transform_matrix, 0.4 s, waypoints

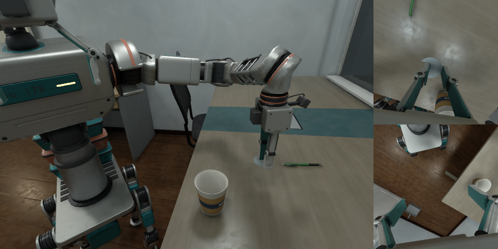R 415 55 392, 0 0 -100, 0 100 0, 144. L 580 503 121, 1 1 -100, 84 -55 0, 29. Camera 850 99 485, -77 43 -46, 52 85 -8
right matrix: -1.000 0.000 -0.001 0.415 0.000 1.000 -0.001 0.055 0.001 -0.001 -1.000 0.392; gripper: 0.144
left matrix: 0.550 0.835 0.008 0.580 0.835 -0.550 0.009 0.503 0.012 0.002 -1.000 0.121; gripper: 0.029

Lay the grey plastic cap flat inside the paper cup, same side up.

right matrix: -1.000 0.000 -0.001 0.415 0.000 1.000 0.000 0.055 0.001 0.000 -1.000 0.392
left matrix: 0.767 0.641 0.001 0.556 0.641 -0.767 0.004 0.332 0.003 -0.002 -1.000 0.170; gripper: 0.022
